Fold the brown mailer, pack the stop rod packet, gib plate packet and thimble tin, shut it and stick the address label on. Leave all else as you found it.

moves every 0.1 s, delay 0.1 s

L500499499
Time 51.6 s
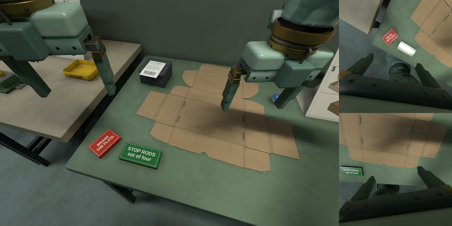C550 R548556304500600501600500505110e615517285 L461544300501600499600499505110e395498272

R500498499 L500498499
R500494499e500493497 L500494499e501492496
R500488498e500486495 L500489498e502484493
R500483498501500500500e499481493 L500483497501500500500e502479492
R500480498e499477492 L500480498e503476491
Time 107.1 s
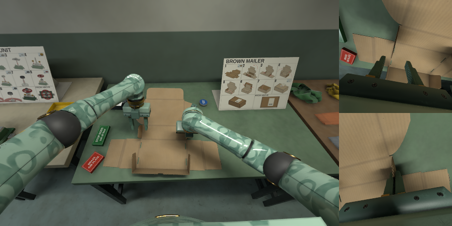C550 R525653349501590543600499498002e581598281 L466641347501595467600499498052e440570300

R499499487527500499500 L497523494
R499499489518500500500 L498532489
L499532489501500501460
L500521493501500500460
R500500500501500500500 L500508498501500500460
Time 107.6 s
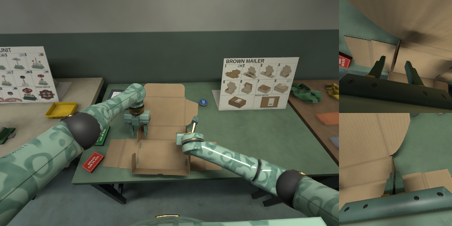C550 R524652345502577564600499498002e585602273 L466655342500594465600499498022e448574298

L499501499501500500478
hold
L501499500
hold
hold
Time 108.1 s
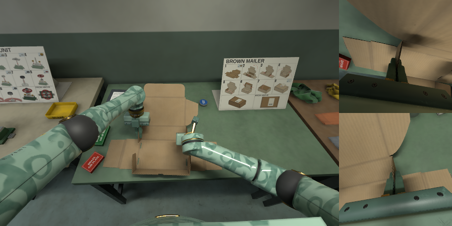C550 R525652345502576564600499498002e585602273 L465655342500594466600499498002e446574298

hold
R499500499501499501534
hold
hold
hold
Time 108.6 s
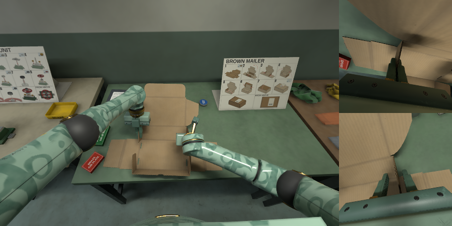C550 R524652345501576565600500499036e585602273 L465655342500594465600499498002e447574298

R500491494
R500473483e508501494
R503465476499502502508e511502491 L500501501503500500500
R509472477496506506500e512502489 L500502499508500500500
R514481481493508508500 L499503497512500500500
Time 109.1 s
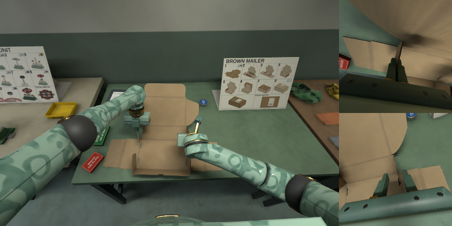C550 R526641337500578563600504495036e590602269 L465654342500595469600499497002e440576297

R517484482491510511518 L499504494514500499500
R524486480487514516500 L499504493517500499500e455509485
R531488478484518520512 L499505492519500500500
R533488477482520522500 L499506492520500500500
R533488477482520522510 L500507492520500500500
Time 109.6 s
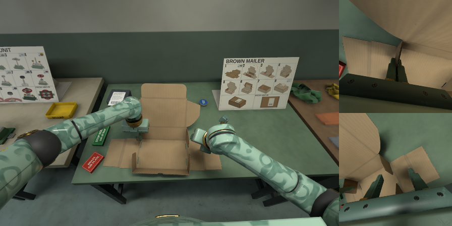C550 R539634326489589544589529465066e602600260 L465656339501600501600499498002e418582288

R533490476482520522500 L499508493521500500500
R533493475481521521510 L499508494519500499500
R532500473480522519500 L499506496510500496500
R532507472479523518509 L498503499503500492500
R532511471479523516500 L497502500499500489500
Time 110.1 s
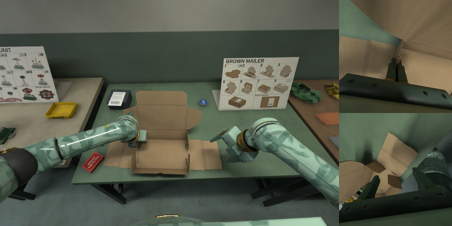C550 R557632312467592521554537424095e621588245 L465658336507596526600493497002e407585279

R531511471480523515509 L496502500499500489500
R531511471480524515500 L497503500499500489500
R525515474480523515500 L497503500499499491500
R504533484483521514500 L498503500499499495500
R482548495487518511500
